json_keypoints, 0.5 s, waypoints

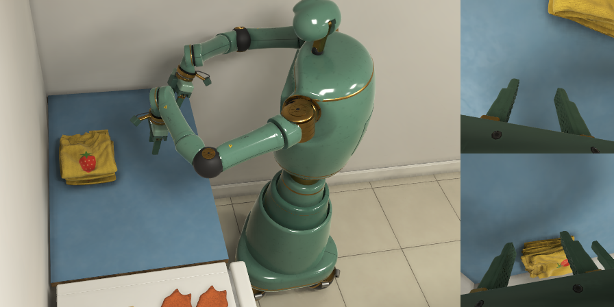R 522 110 201, 25 30 -92, -58 81 10, 62. L 521 287 168, 11 7 -99, 51 -86 -1, 50. Base. Camera 29 1562 1620, 12 -67 -73, -96 -28 10
{"right": {"points": [492.4, 74.2, 311.8, 546.2, 76.8, 197.0, 498.5, 143.1, 205.5]}, "left": {"points": [508.1, 277.9, 286.5, 539.5, 256.6, 167.3, 503.5, 316.8, 167.8]}, "base": [0.0, 0.0, 0.000]}

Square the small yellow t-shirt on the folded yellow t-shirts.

{"right": {"points": [495.0, 75.8, 310.6, 548.4, 78.3, 195.6, 500.7, 144.5, 204.2]}, "left": {"points": [510.6, 279.5, 285.0, 541.6, 258.0, 165.8, 505.6, 318.2, 166.2]}, "base": [-2.2, -1.6, 0.001]}
